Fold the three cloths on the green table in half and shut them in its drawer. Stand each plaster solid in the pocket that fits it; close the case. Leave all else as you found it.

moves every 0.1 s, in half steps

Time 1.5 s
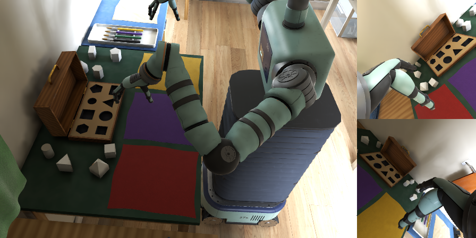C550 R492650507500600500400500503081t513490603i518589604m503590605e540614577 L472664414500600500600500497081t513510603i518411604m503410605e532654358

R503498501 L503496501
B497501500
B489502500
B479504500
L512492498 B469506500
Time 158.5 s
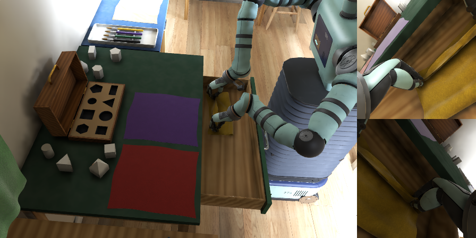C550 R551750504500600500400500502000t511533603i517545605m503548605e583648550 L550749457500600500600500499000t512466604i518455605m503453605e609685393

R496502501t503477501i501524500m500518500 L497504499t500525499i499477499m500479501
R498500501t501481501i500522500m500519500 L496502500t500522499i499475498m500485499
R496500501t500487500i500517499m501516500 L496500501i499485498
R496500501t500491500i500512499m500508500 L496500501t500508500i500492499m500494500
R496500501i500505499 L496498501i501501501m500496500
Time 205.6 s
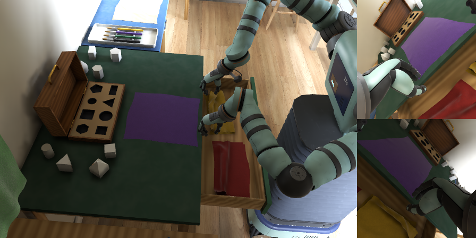C550 R541712474513599499401514507025t513521605i518558605m503558605e590619523 L537711422513599499599487492025t513479604i517442605m503442605e582668351

R476462505500500506500 L477462502500500504500
R466452507501500508500 L465452505501500508500
R450452509501500508500 L450452504502500510500
R435458510500500511500 L435458504500500511500
R424478510502500510500 L423478506500500511500
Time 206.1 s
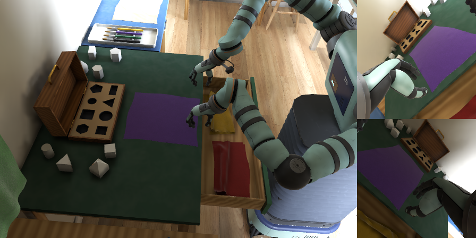C550 R528701476506600499400506507034t513516605i518563605m503563605e591617523 L524701423507600500599493492034t513484604i517437605m503437605e579664355

R422500509501500508500 L420498509501500508500
R432514507 L432514507500500506500
R445516506500500504500 L446518506
R463514504 L464514505500500504500
R479510502 L480508503
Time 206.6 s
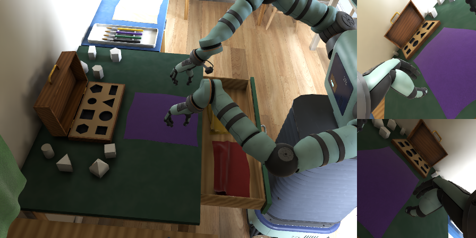C550 R510704477503600500400503507034t513516605i518563605m503563605e586626518 L506704425503600500600497492034t513484604i517437605m503437605e576666365

R494504500 L492504501
R502500499 L500500500501500502500
hold
hold
R494504502501500502500 L494504500
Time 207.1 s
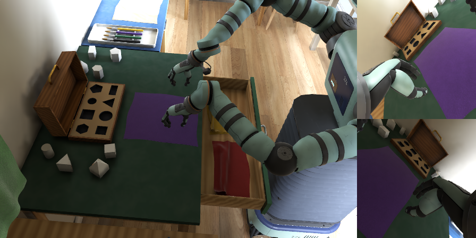C550 R509705477502600500400502507034t513516605i518563605m503563605e585627517 L505705425502600500600498492034t513484604i517437605m503437605e576667366

R484512502 L484512502501500502500
R474524504499502503500 L471522503
R467532504500502504500 L465532503501500504500
R465538505 L465538503500500504500
R468540501501500504500 L467538502
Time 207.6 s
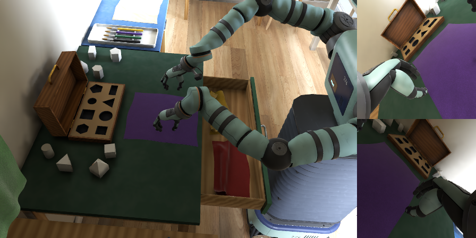C550 R501713478500600500400500508034t513516605i518563605m503563605e582637513 L496713425500600500600500492034t513484604i517437605m503437605e575670373

R475538501 L475536501
R481532501 L481534501
R489526500 L488526502
R494518502 L494518502
R500508500 L499508498501500502500
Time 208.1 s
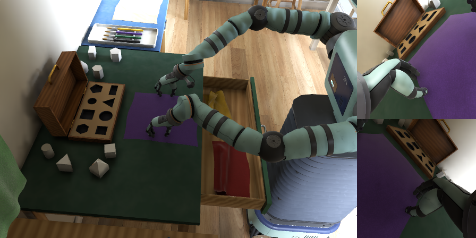C550 R495722478499600500400499508034t513516605i518563605m503563605e580648509 L490722426500600500600500492034t513484604i517437605m503437605e575673380

hold
R504496500
L504496500
hold
R503502501 L503502501
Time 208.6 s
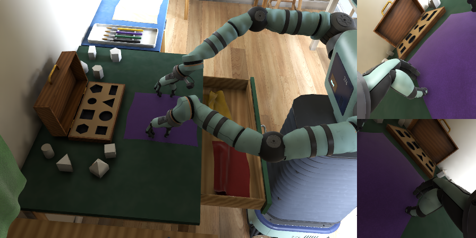C550 R495723478499600500400499508034t513516605i518563605m503563605e580648508 L490722426499600500600501492034t513484604i517437605m503437605e575673380

R503510503 L503510503
R503512503 L505512502
R503510503 L504510500
R504504500
L504502499
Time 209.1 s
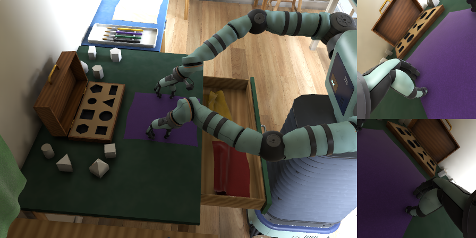C550 R495725479499600500400499508033t513517604i518563605m503563605e579650508 L490725426499600500600501492034t513483604i517437605m503437605e575674382

hold
hold
Rt500505500i500495500m500495500 Lt500496500i500504500m500505500
hold
hold
Rt500505500i500495500m500495500 Lt500496500i500504500m500505500
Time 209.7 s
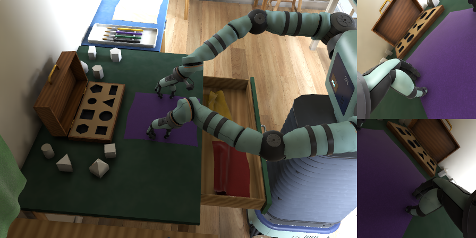C550 R495725479499600500400499508028t513518605i518558605m503559605e579651508 L491725426499600500600501492030t513483604i517441605m503440605e575674382

Rt500505500i500496500m500495500 Lt500496500i500504500m500505500
Rt500503500i500495500m500495500 Lt500496500m500505500
Rt500501500i500495500m500495500 Lt500495500i500504500m500505500
Ri500495500m500495500 Li500504500m500506500
Ri500495500m500495500 Lt500499500m500506500
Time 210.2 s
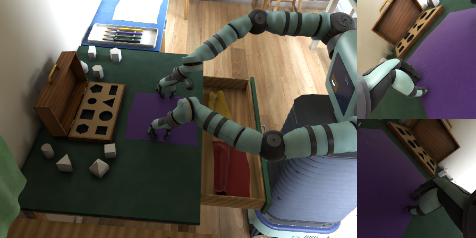C550 R495725479499600500400499508021t513518605i518552605m503552605e579651508 L491725426499600500600501492024t513482605i517446605m503445606e575674382

Ri500495500m500495500 Li500504500m500506499
Ri500495500m500495500 L502504499i500504500m500501499
Ri500495500m500495500 Li500504500
Ri500494500m500494500 Li500504500
Ri500494500m500494500 Li500504500
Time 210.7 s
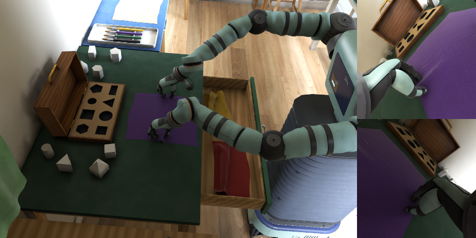C550 R495725479499600500400499508015t513518605i518545606m503546606e579651508 L490725426499600500600501492020t513482605i517451605m503447605e575674382

Ri500494498m500499499 Li500504500
Rt500512498i499494498m501496498 Li500505500
Rt502528491i498486493m501491495 Li500506500
R504504500t505541480i497478486m501486492 Li500506499
Rt506540476i497478484m501487492 Lt501481496i499512495m501505499
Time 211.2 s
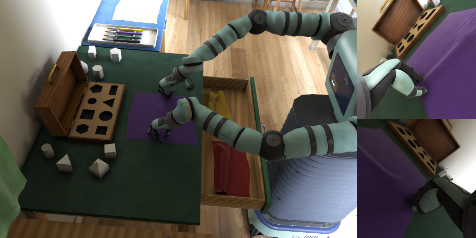C550 R495725479499600500400499508000t512531602i517536603m504537602e579651508 L490725426499600500600501492019t513482605i518455606m503447605e575674382

Rt506534479i497478485 Lt503466487i498522488m501511496
Rm501491495 Lt506454476i498526482m501515493
Ri497479485m501490495 Lt505464479i498520487m500512494
Rt508532479i496479484m501488494 Li498521486m500508496
Lt507477486i498515491
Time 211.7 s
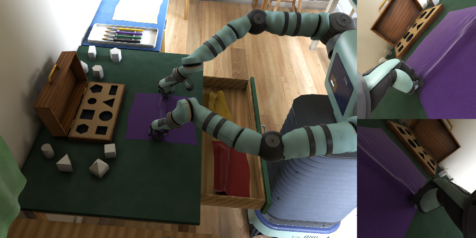C550 R495726479499600500400499508000t511536601i517533602m504536602e579651508 L490726426499600500600501492000t510460599i516471599m503455602e575674382

Rt508532480m501488494 Lt508477485i498514490m501510497
Rt508532479m501488493 Lt503508506i502491505m500499504
Lt503506505m499500503
Lt503505505m499501502
Rt508532478 Lt503500502m499503501
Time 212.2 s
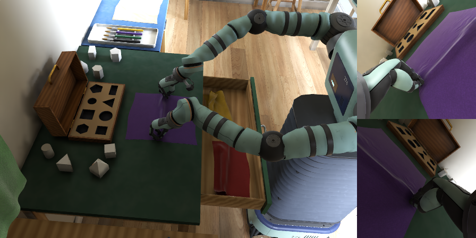C550 R495725479499600500400499508000t511536601i517533602m504536603e579651508 L490725426499600500600501492000t509463603i518465603m504456605e575674382

R503498501 L502498499t503499502i500497501m500504501
Lt503498501m500504500
L504500499t503497501m500506500
Lt505487495i499507497m501506497
Lt507473484i497517490m501511493
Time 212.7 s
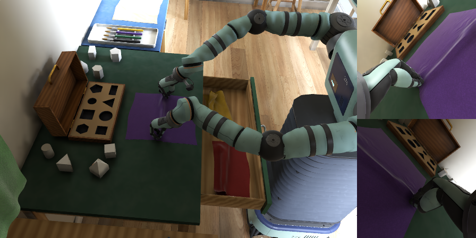C550 R495725479499600500400499508000t511536601i517533602m504535603e579651508 L490724426499600500600501492000t509461604i517463604m503457607e575674382

Lt510459471i496525482m502518488
Li497525482m501518489
Lt509463473i496522484
Lt509464474i497519486
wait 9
R504498499
hold
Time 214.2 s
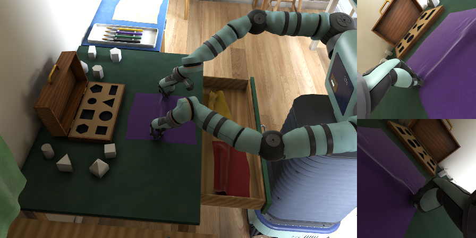C550 R495725479499600500400499508000t511536601i517533602m504535603e579651508 L490725426499600500600501492000t510457603i517469601m503457606e575674382

hold
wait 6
R504488499 L503492497
R504480499 L503486497
R504474500 L503478497
R506474500 L506476498
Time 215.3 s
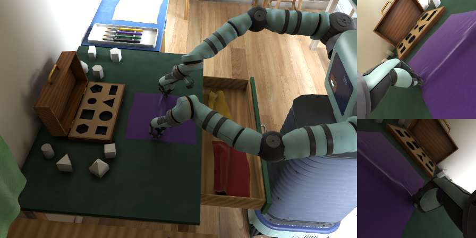C550 R495722479499600500400499508000t511536601i517533602m504535603e579648509 L490722426499600500600501492000t510457603i517469601m503456606e575673381

R506474500 L506476500
R504478500i497482487m501492493 L506480498t503507502i501489505m500502499
Rt505527483i499486490m500495495 L504488499t503507501m500501499
R504494500t504520488i500490494m500498497 Lt502507502i502490504
Rt502512493i500494497m499499499 Lt502503501
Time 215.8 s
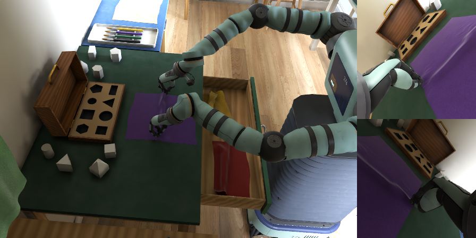C550 R495719479499600500400499508000t510537601i516536603m503538603e580645509 L490719426499600500600501492000t509460603i517463604m503455607e575672380

Rt501504497i502499500m498501501 Lt503497499i501499500m500505498
Rt501496501i504504502m499503503 Lt502502500i501495501m500503499
Rt501495501i505504502m500504502 Lt502504501i502494502m500502500
Lt501503501i502494502
Rm500501500 Lm501502499
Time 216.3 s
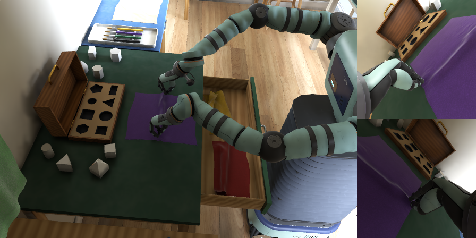C550 R495718479499600500400499508000t510532602i520541605m502543606e580645509 L490719426499600500600501492000t509461603i518463604m502456607e575672380

Rt502513494i499491496m501495497
Rt505528485i497481489m502489493
Rt507534478i495478485m502486491 Lt501502500m500502499
Rt505526483i497486490m501488493
Rt504519489i500490494m499489494
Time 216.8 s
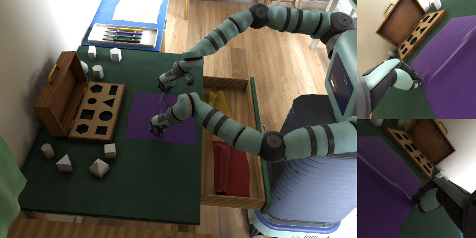C550 R495719479499600500400499508000t509540599i516530599m505544606e580645509 L490719426499600500600501492000t509461602i518463604m502456607e575672380

Rt503512494i502497499m499491495 Lt501501500i502495502
Rt502505498i503502502m497493497
Rt501497501i504506503m496496499
Rt501491503i505509504m500498500
L504496500t500502500i501497500m500500499
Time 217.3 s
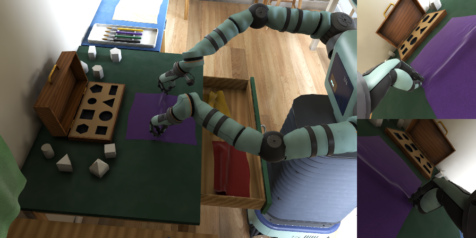C550 R495719479499600500400499508000t509536600i520537604m503543606e580645509 L490719426499600500600501492000t510462603i520458605m502456606e575672380

Rt500494502m500499499 L506498504t499511502i501490502m500492500
Rt501504499i499498499m500497498 L507500506t499522502i501480501m500483501
Rt503521491i497486494m501491495 L507502506t500523501i501477501m500481500
Rt507534479i495478486m502487491 Lt501516500i500482499m501485499
Rt506529481m502488492 Lt502508500i499491499
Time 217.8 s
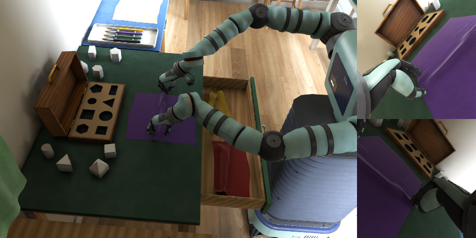C550 R495719479499600500400499508000t508539600i516532601m502542605e580645509 L491720427499600500600501492035t510485604i521437606m503437606e575672380

Rt505521488i501487492m502490494 Li498497499m501497499
Rt503513493i502498499m501490495 Lt501501500
Rt502505498i503504503m500492497 Lt501500500i498500499
Rt501498501i504507504m500495498
Rt501492502i505509504m502498499
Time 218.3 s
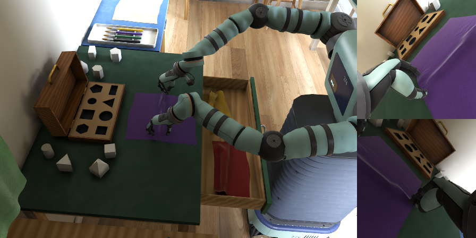C550 R495719479499600500400499508000t509539600i519534602m502543606e580645509 L491720427499600500600501492038t512486604i518435605m503435605e575672380

Rt500493502i503507503 Lt501499500i499500500
Rm501498499
hold
Rt500505498i499497499m501496498
Rt502521490i497486493m501491495 L504500500
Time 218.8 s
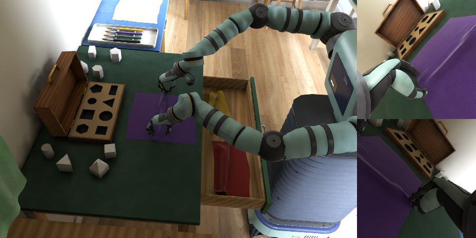C550 R495719479499600500400499508000t509535601i520538604m503541605e580645509 L491720427499600500600501492038t512486604i518435605m503435605e575672380

Rt505533479i495478486m501486491 L504506500
Rt504525485i498483490m501488493 L504510500
Rt503517490i501491495m500490494 L504512499
Rt502508496i501502501m500491495 L504508499
Rt502500500i502507503m500493496
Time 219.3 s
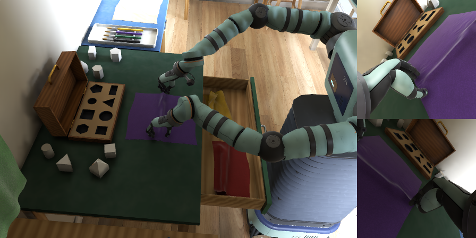C550 R495719479499600500400499508000t508540599i517529599m503544606e580645509 L491723427499600500600501492038t512486604i518435605m503435605e575674381

Rt501493503i503511505m499496499
Rt501492503m501497499
hold
L504500499
Rt500498501 L504504499
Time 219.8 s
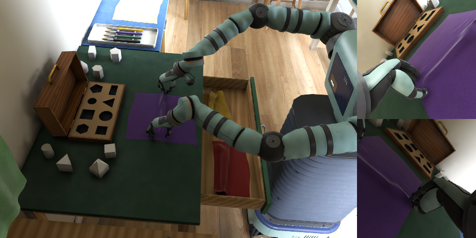C550 R495719479499600500400499508000t509533602i520539604m503542606e580645509 L491724427499600500600501492038t512486604i518435605m503435605e575674381

Rt500506498i499496498m500497498 L504506500
Rt502522490i498486493m501491495 L504504500
Rt504533478i496478486m501486491 L504502500
Rt503526484i498483490m500488493
R504498499t503516491i501492495m498490494 Li500501500m500501500
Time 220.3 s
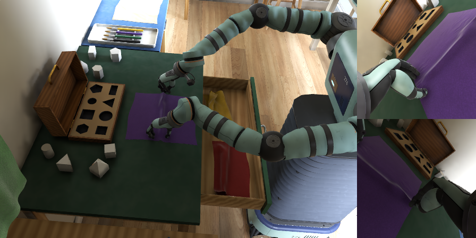C550 R495718479499600500400499508000t507542598i516525597m505545607e580645509 L491725427499600500600501492038t512485604i518435605m503435605e575675381

Rt502506496i501504502m499491495 Lt501500500
Rt502498501i502509505m500493497
Rt501491503i502513506m501496498 Lt501496500i500505500m500505500
Rt501491504i502511506m501497499
Li500505500
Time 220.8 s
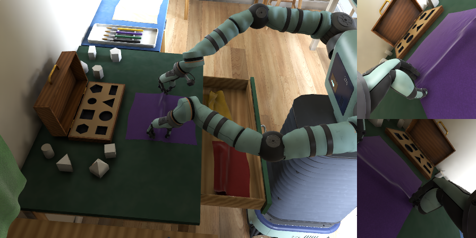C550 R495719478499600500400499508000t507535601i518538604m503543606e580645509 L491725427499600500600501492035t512485604i517437606m503439605e575675382

Rm500498499 Lt501495500i500506500m500505500
Rt501505498i499496498m500496498 Li500506500m500505500
Rt503521489i498485492m500491495 Li500507499m500505500
Rt505533478i497477485m501486491 Lt500495500i500502499m500505500
Rt504526484i498484489m502489493 Lm500505500
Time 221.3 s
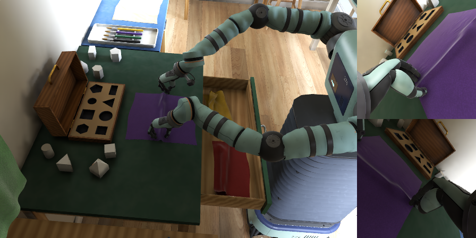C550 R495719478499600500400499508000t507541598i516526597m501544606e580645509 L491725427499600500600501492027t512483605i517441605m503446605e575675381

Rt503516492i500495497m503490495 Lt501495500m500505500
Rt502503499i501506504m502490495 Lt501495500m500505500
Rt501495503i502510507m501492497 Lt501494500m500505500
Rt500488505i502512506m501495498 Lt501498500m500505500
Rt500488505i502511505 Lm500505500
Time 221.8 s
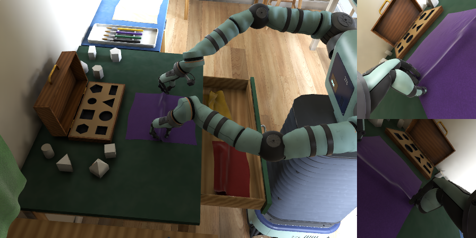C550 R495718479499600500400499508000t507539599i517533602m503544607e580646509 L491725427500600500600500492023t512481605i517440605m503453606e575674382

Li500499500m500506499
Lm500506499
Lm500506499
Ri501504501 Lm500505500
Rt500499501 Lt501496499m500499500
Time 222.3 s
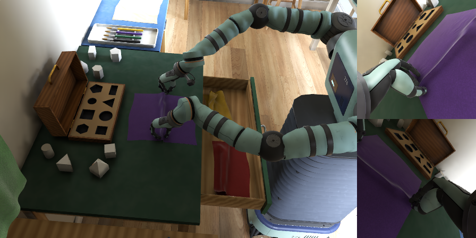C550 R495718478499600500400499508000t507532602i518537604m503541606e580646509 L491725427500600500600500492020t512482605i517439605m503460605e575674382

Rt500506498i500498499m500496498 Lt502479495i500511498m501504498
Rt502522490i499488493m501491495 Lt504464485i499522493m501509494
Rt503527485i498485490m501489493 Lt506455476i499527489m501513491
Rt502517492i499492495m500492495 Lt505467479i500520490m501513492
Rt501506497i501503501m498493496 Lt503471482i499516493
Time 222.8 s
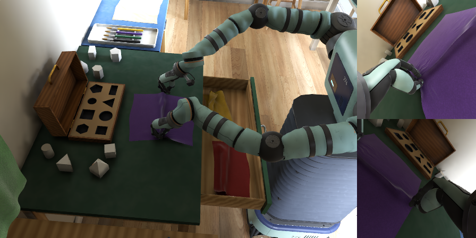C550 R495719478499600500400499508000t506540599i516526597m503543607e580645509 L491726427499600500600501492000t515463600i518451602m504467600e575675382

Rt501496502i501510506m500495498 Lt502472482m501509496
Rt501492503i502512506m501498499 Lt503472481i500519491
L504498499t503472481i500521490
Ri500505502 Lt503472481i500522489
Rm500498499 Lt502472481
